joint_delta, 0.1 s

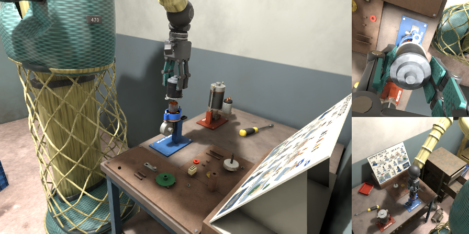R joints 118 7 55 121 103 51 -169, 501 125 255, -1 -1 -100, -100 0 1, 55. Torso joints 821. Base. Camera 1003 -466 490, -57 69 -43, 75 66 6

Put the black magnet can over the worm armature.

R500500499501497498502490 B500500500
